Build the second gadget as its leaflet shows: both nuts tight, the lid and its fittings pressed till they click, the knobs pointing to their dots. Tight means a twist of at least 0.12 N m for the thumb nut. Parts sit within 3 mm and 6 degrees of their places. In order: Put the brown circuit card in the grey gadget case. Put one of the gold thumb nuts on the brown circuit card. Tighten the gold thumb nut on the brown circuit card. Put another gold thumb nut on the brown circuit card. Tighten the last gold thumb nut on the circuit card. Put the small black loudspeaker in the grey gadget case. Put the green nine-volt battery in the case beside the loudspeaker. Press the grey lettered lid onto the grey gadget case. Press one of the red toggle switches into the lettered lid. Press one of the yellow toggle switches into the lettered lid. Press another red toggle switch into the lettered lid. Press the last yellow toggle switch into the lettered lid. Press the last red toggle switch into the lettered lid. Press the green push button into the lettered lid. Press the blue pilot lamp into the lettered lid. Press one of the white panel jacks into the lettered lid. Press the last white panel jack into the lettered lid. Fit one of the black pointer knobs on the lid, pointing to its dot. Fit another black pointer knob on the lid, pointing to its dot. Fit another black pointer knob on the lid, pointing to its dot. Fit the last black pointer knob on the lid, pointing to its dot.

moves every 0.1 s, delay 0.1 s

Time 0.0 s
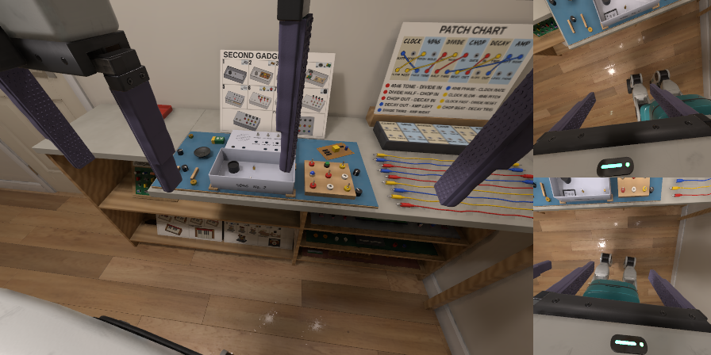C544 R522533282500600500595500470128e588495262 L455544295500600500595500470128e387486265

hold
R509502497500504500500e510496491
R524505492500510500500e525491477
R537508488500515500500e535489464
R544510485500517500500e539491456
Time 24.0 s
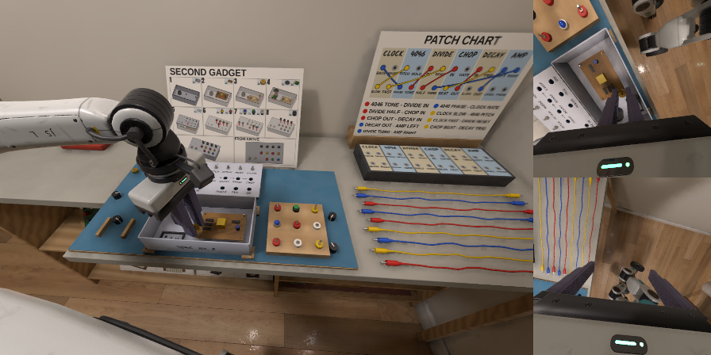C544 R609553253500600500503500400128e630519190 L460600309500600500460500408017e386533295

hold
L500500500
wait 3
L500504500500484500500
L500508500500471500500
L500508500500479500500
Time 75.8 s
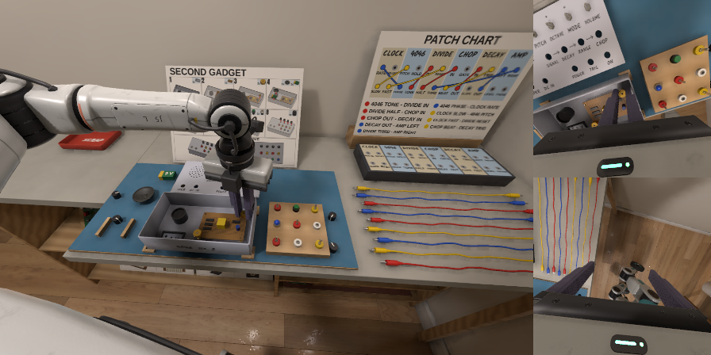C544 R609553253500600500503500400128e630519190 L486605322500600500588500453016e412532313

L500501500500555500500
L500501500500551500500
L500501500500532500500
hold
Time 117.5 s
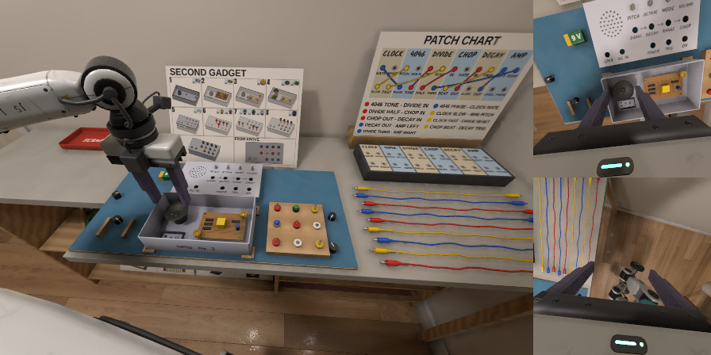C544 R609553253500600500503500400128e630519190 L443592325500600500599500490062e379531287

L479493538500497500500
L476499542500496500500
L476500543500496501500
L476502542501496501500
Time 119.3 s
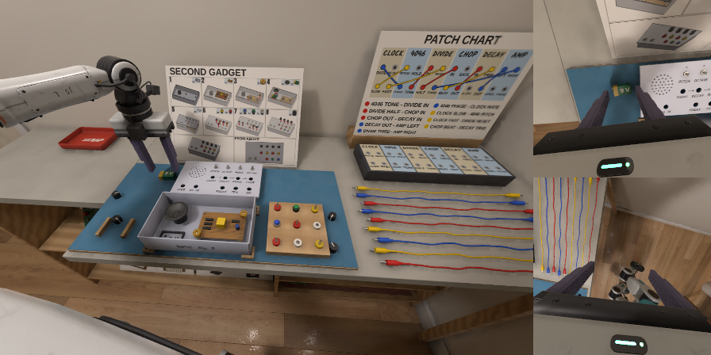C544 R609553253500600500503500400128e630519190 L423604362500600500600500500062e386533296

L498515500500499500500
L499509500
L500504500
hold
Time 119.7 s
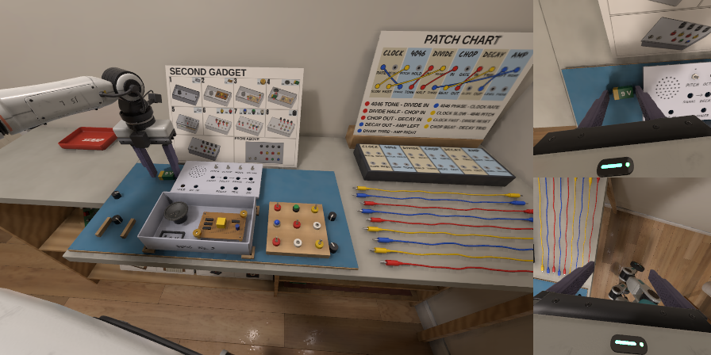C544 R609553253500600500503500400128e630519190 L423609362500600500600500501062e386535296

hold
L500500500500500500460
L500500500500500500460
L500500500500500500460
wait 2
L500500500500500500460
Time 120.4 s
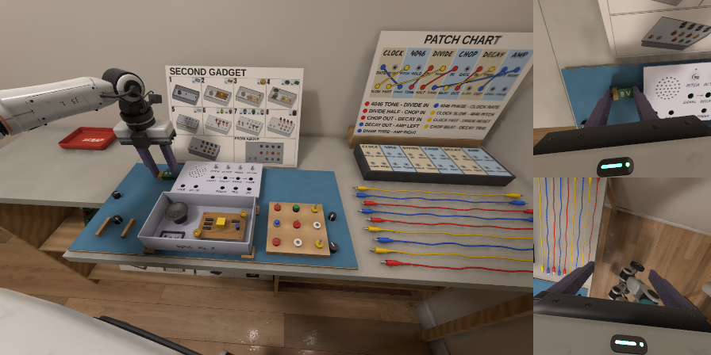C544 R609553253500600500503500400128e630519190 L423609362500600500600500501047e386535296

L500500500500500500490
L501496500500500500490
L501489499500500500490
L501477497
L502467494
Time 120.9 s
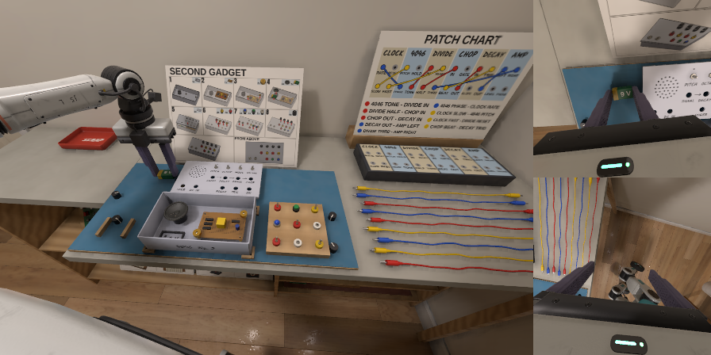C544 R609553253500600500503500400128e630519190 L423606361500600500600500501047e386534296

L507466484500501500500
L511470472
L514480463500501500500
L516491458499502500500
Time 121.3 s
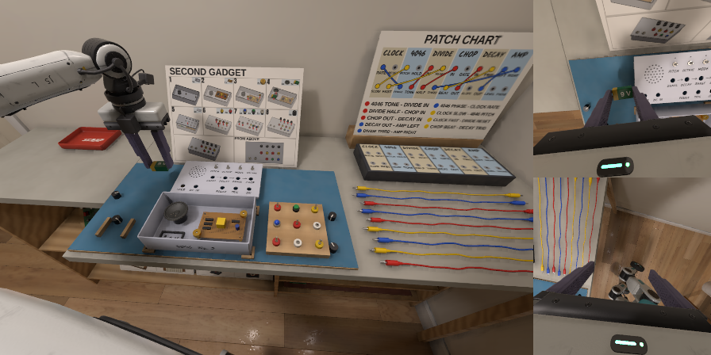C544 R609553253500600500503500400128e630519190 L426591352500600501600500500047e381531290

L517498457
L518500456498502499500
L518501455499503499500
L518501456
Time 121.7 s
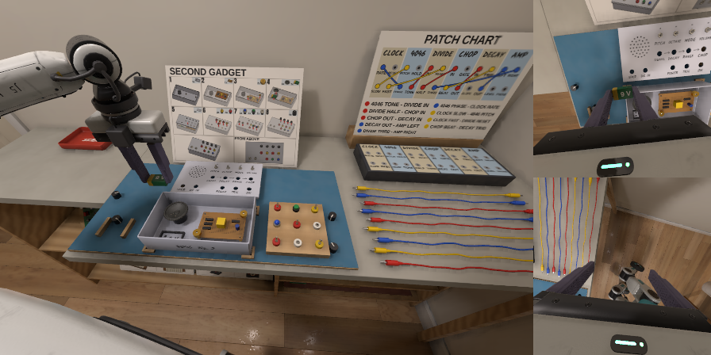C544 R609553253500600500503500400128e630519190 L434590333500600501600500497047e376532284

L518501456499502500500
L517502456498502500500
L515508462498502500500
L512515469e497500496
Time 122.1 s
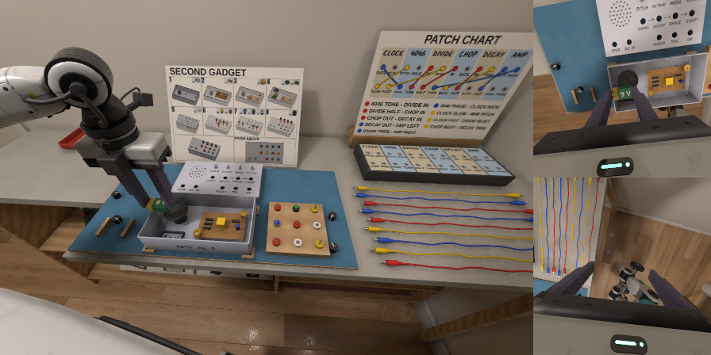C544 R609553253500600500503500400128e630519190 L441591315499600501600501494047e375533281

L507519482499501499500e499500497
L503519495
L500519500
L500517500
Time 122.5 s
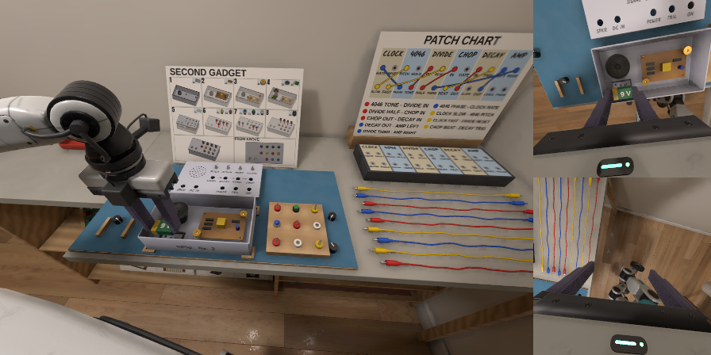C544 R609553253500600500503500400128e630520190 L444599308500600500600500493047e374534280

L500511500
L500506500
hold
hold
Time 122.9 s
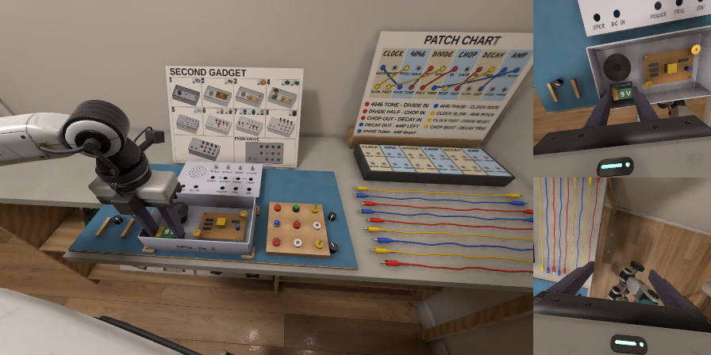C544 R609553253500600500503500400128e630520190 L444604308500600500600500493047e374535280

hold
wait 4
L500504500
L500508501
L499508501
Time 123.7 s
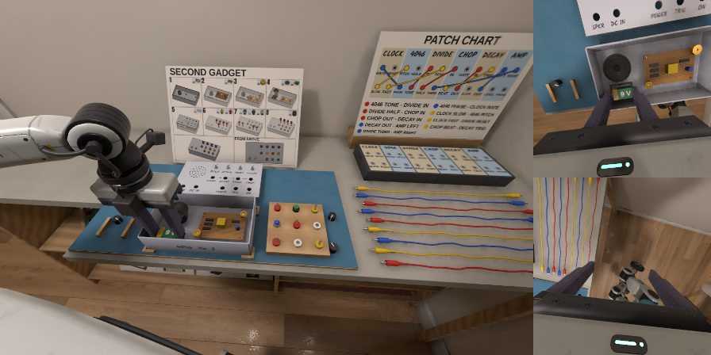C544 R609553253500600500503500400128e630519190 L444605308500600500600500493047e374535280

L499506500
L500505500500499500500
L501505500
L500503500
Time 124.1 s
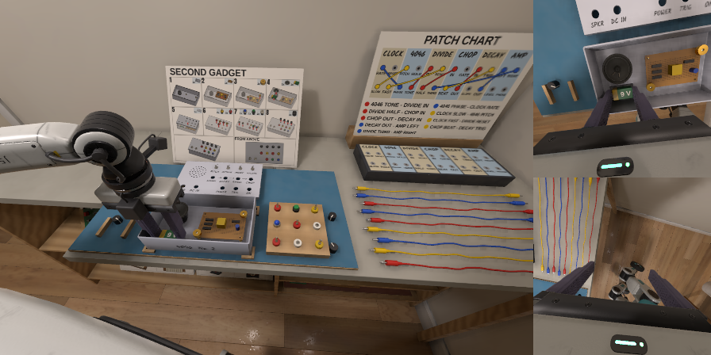C544 R609553253500600500503500400128e630519190 L444608309500600500600500493047e374535280

hold
hold
L500501500500500500514
L500501500500500500507
hold
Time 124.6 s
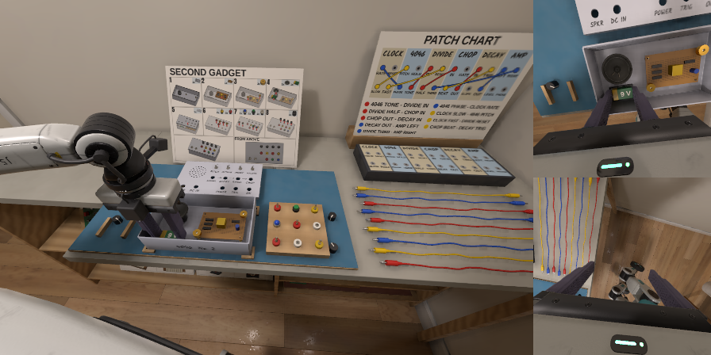C544 R609553253500600500503500400128e630520190 L444608309500600500600500493049e374535280

hold
L500500500
hold
L500495500
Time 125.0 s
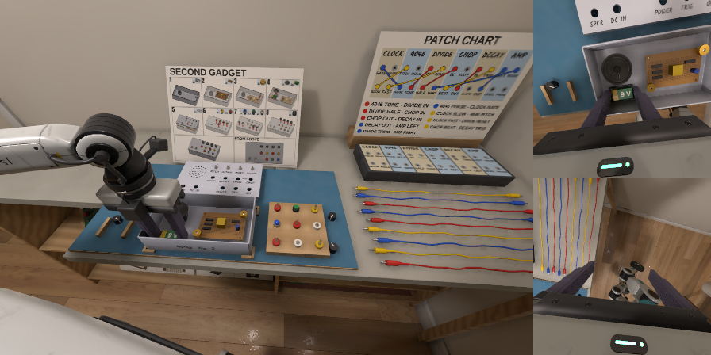C544 R609553253500600500503500400128e630520190 L444608308500600500600500493054e374535280

L500484500
L500476500
L500474500
L503476508
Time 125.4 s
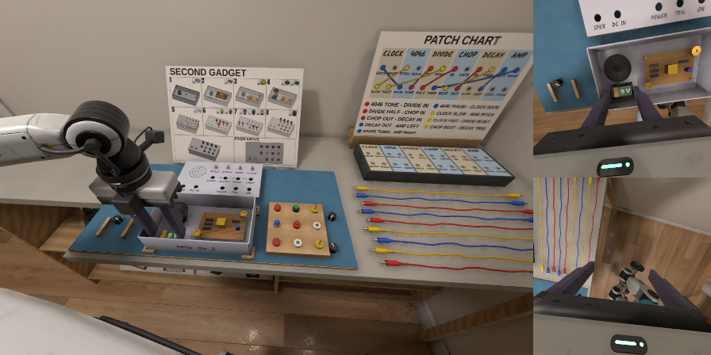C544 R609553253500600500503500400128e630520190 L444601309500600500600500493054e374534280

L509479523
L514486537
L517494546e525489531
L518499550
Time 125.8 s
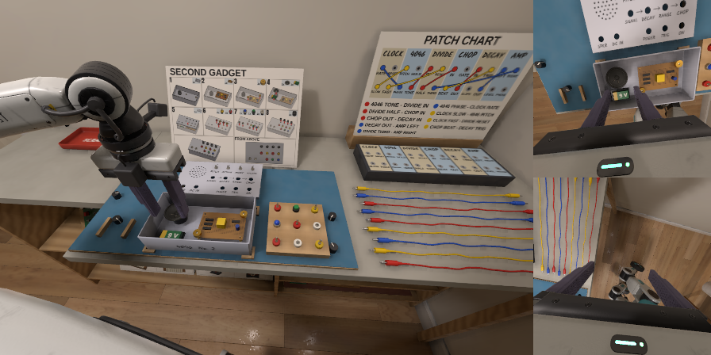C544 R609553253500600500503500400128e630520190 L448593320500600500600500493054e382530291

L519500551
L519501551
L519501551
L519501551
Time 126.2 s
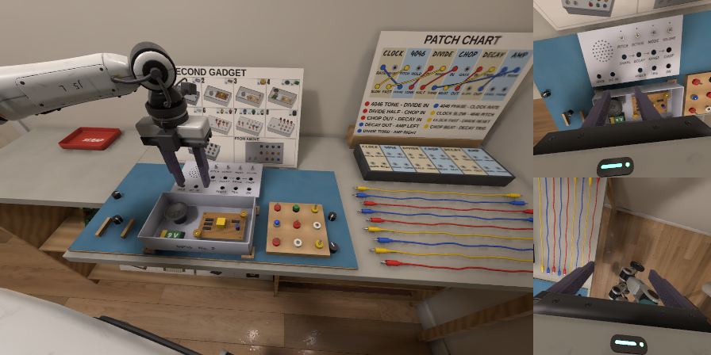C544 R609553253500600500503500400128e630519190 L455592340500600499600500493054e392529300

L519501552
L516506546
L512515534e527502513
L507518521
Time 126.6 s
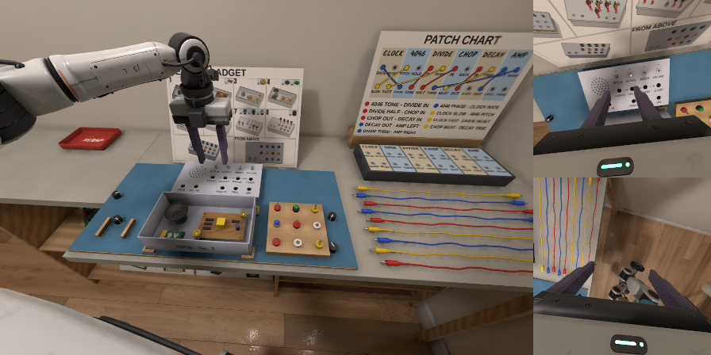C544 R609553253500600500503500400128e630519190 L464594363500600499600500493054e411529312

L503512509
L500506503
hold
hold
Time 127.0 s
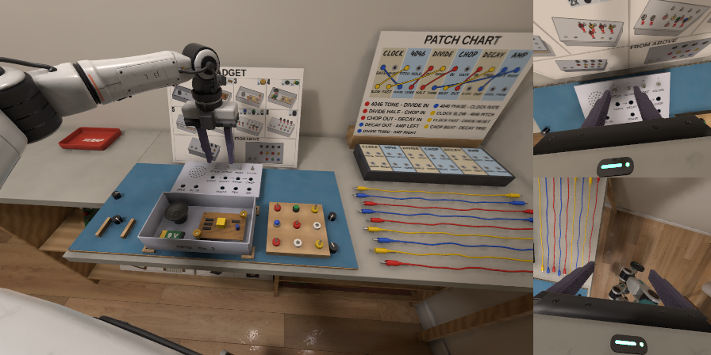C544 R609553253500600500503500400128e630519190 L465599367500600500600500493054e413530313

hold
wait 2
L500507499
L500514499
L500514499
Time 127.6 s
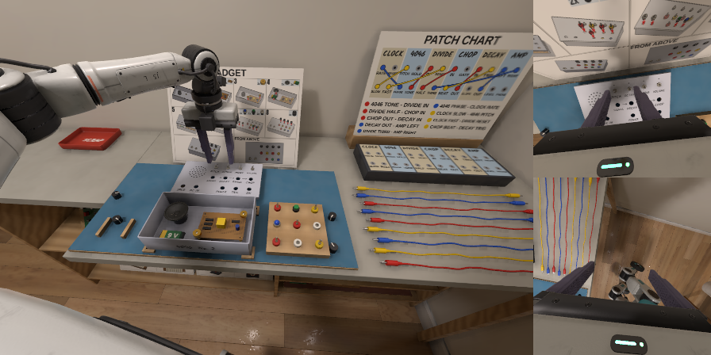C544 R609553253500600500503500400128e630519190 L465601366500600500600500493054e413532313

L500509500
L500505500
hold
hold
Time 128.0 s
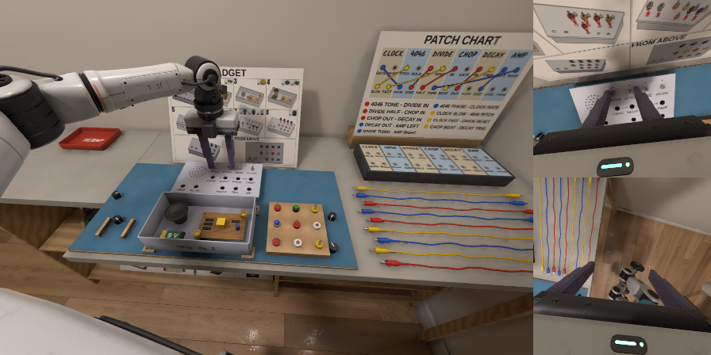C544 R609553253500600500503500400128e630519190 L465604366500600500600500493054e413533313

hold
L500500500500500500460
L500500500500500500460
L500500500500500500460
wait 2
L500500500500500500490
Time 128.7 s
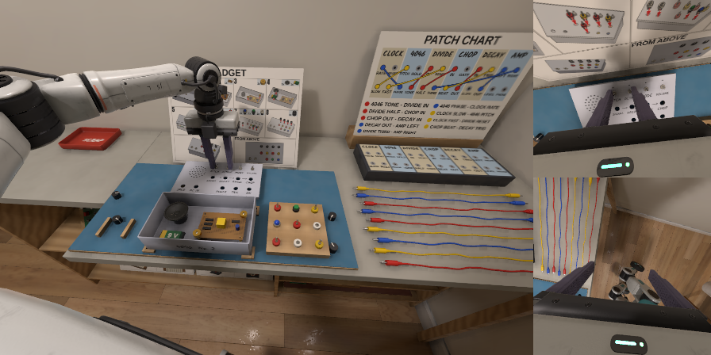C544 R609553253500600500503500400128e630519190 L465604366500600500600500493043e413533313

L500495500500500500490
L500487500500500500490
L500476498
L500465494
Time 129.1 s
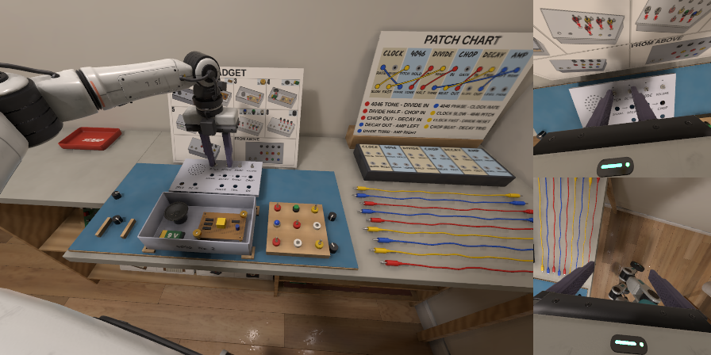C544 R609553253500600500503500400128e630519190 L465599366500600500600500493043e412530313

L499464484
L498470469
L497481458
L497491452
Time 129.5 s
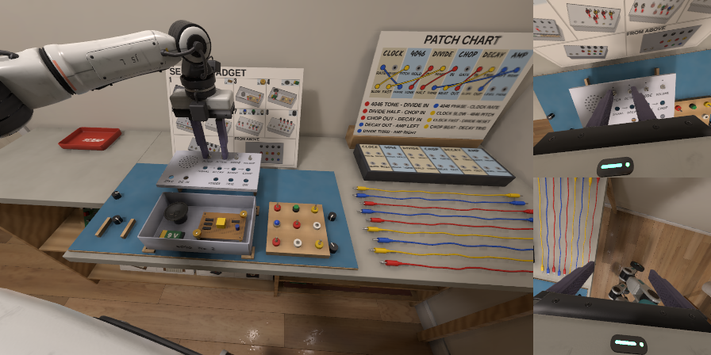C544 R609553253500600500503500400128e630519190 L464586354500600501600500493043e404526308

L497498450
L497500449e478497485
L497504454
L498512465
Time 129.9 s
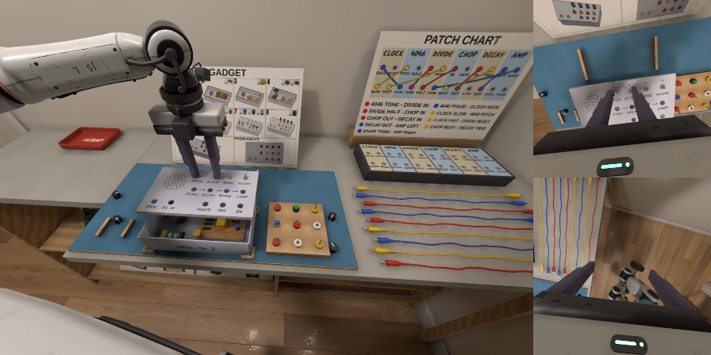C544 R609553253500600500503500400128e630519190 L463586333500600502600500493043e394525302

L499515479
L499511491
L500505498
hold
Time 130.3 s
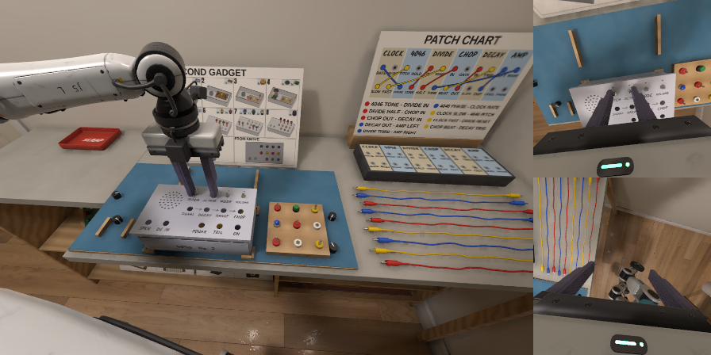C544 R609553253500600500503500400128e630519190 L463591327500600500600500493043e392527301

hold
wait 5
L500504500
L499507501
L499509501
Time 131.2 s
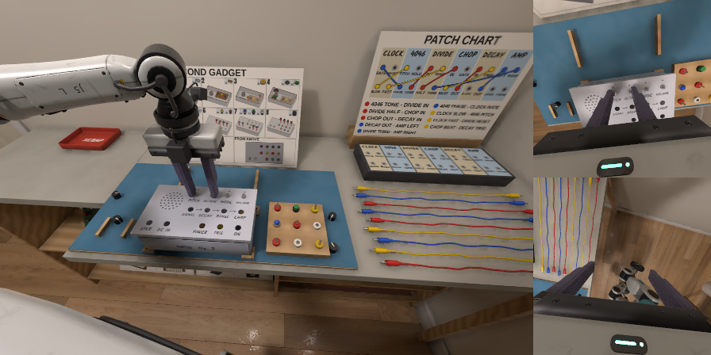C544 R609553253500600500503500400128e630519190 L463592327500600500600500493043e392528301

L500509500
L500507500
L500504500
hold
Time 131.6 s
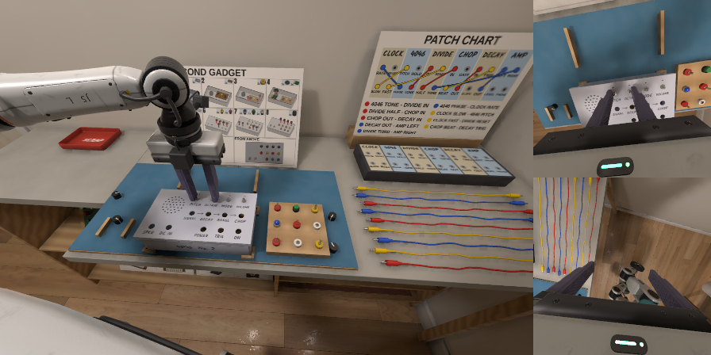C544 R609553253500600500503500400128e630519190 L463595327500600500600500493043e392529301

hold
L500504501
L500507501
L500510501
L500513500
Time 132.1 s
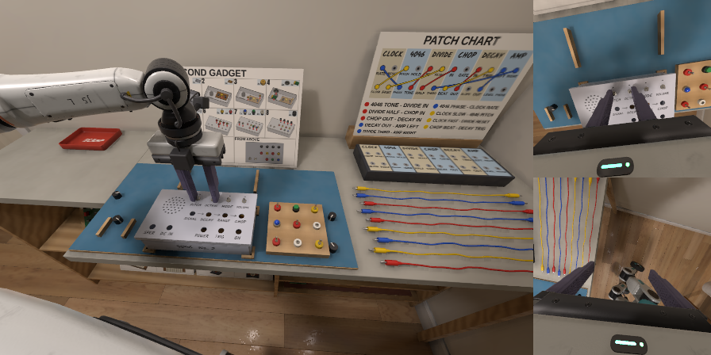C544 R609553253500600500503500400128e630520190 L463596328500600500600500493043e392529301

L499515500
L499517500
hold
hold
L499514500
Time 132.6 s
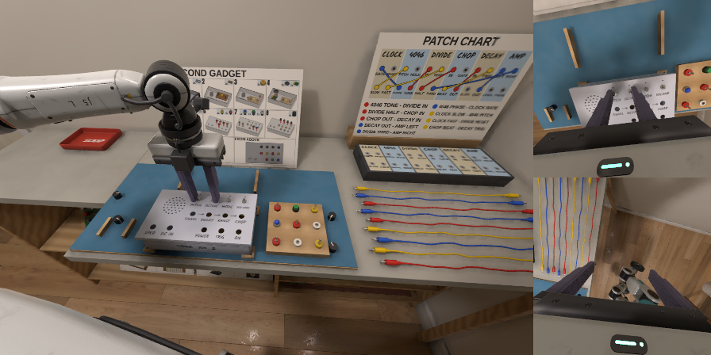C544 R609553254500600500503500400128e630520191 L462596328500600501600500493043e392530302

L499510500
L500506500
L500503500
L500502501
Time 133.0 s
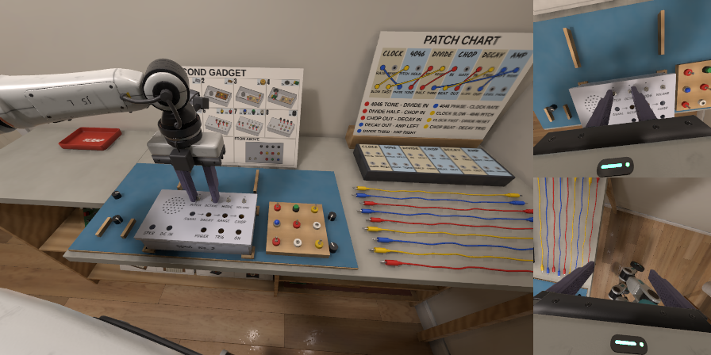C544 R609553253500600500503500400128e630519190 L463596327500600500600500493043e392529301

L500502501
hold
hold
L500500501
L500498501
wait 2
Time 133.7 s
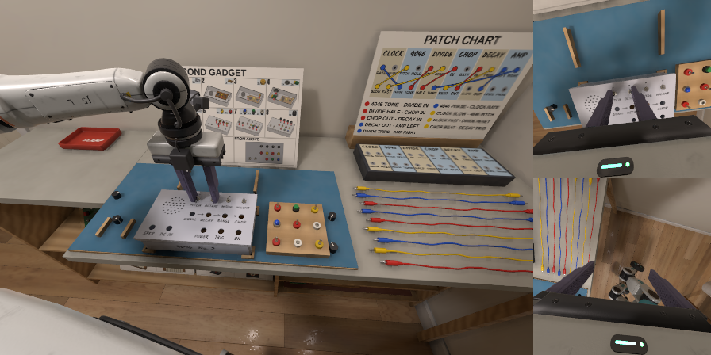C544 R609553253500600500503500400128e630519190 L462596327500600500600500493043e392529301

L500498501500500500514
L500498501500500500507
hold
hold
hold
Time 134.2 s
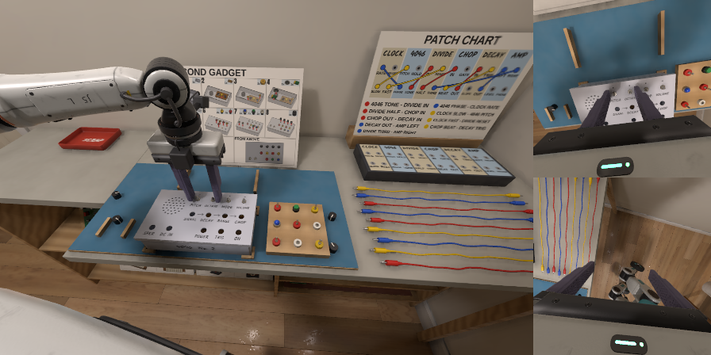C544 R609553253500600500503500400128e630519190 L462595328500600500600500493057e392529301

hold
hold
L500496500
L500490499
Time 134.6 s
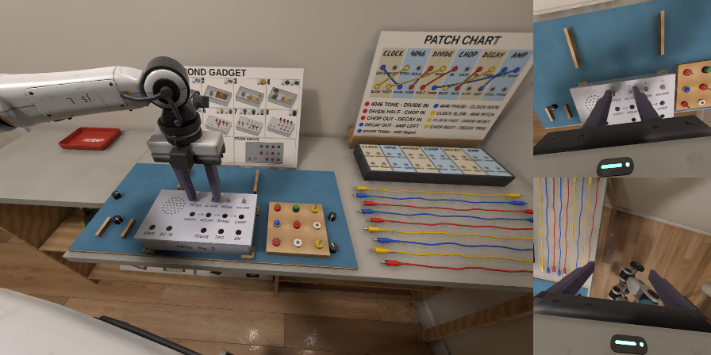C544 R609553253500600500503500400128e630519190 L462595327500600500600500493050e392529301

L504479498500501500500
L510470495500502500500
L523474488500504500500e517484510
L535484482500506500500
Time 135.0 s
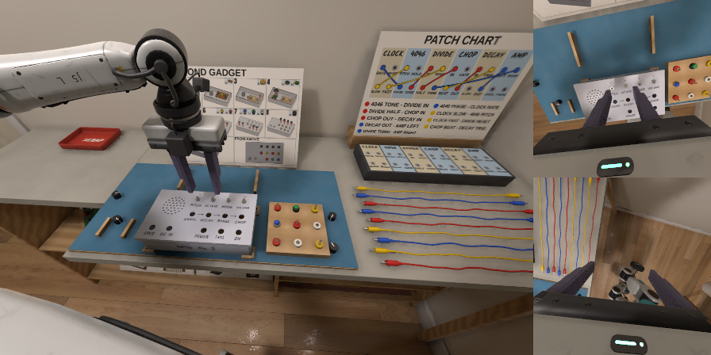C544 R609553253500600500503500400128e630519190 L466585326500600500600500491050e394526302

L541493478500507500500
L542498477500507500500
L542500477500507500500
L542501478499508499500e540493514
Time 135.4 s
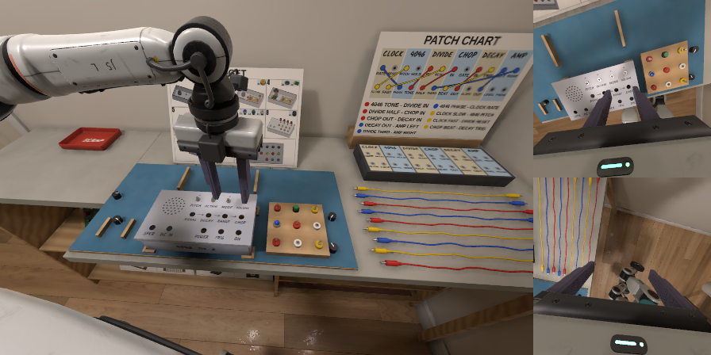C544 R609553253500600500503500400128e630520190 L486582315499600501598501479050e412521311

L541506479499507499500e538496512
L537512481500506500500e536499510
L529521485500505499500
L520528489500504499500
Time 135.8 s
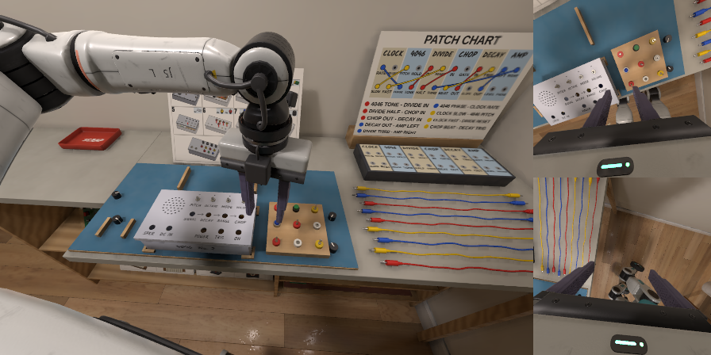C544 R609553253500600500503500400128e630519190 L501586307499600500596501471050e425519315

L511531494
L505529497
L501520499
L500509500
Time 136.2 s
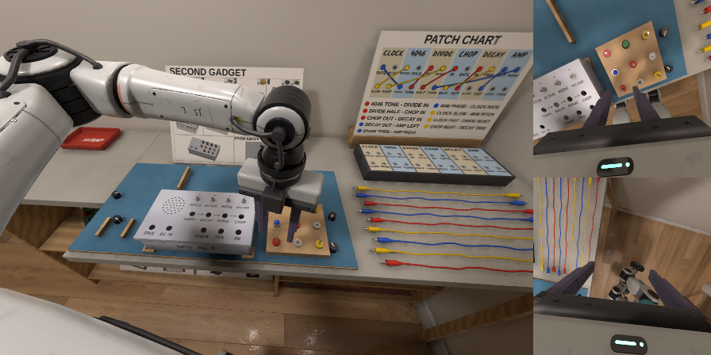C544 R609553253500600500503500400128e630519190 L505599305500600500595500468050e431526317

hold
L500501500
hold
hold
